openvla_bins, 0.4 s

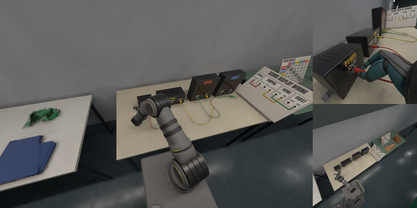R -79 44 900, -25 -16 96, 95 -24 21, 3, tips 12 27 104, 14 46 105, 6 38 53. Base. Head -14 49. Camera 758, 0 -66 -75

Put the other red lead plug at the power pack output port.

128 129 128 128 128 128 11 125 113 133 125 142 134 128 128 128 128 128 128 128 128
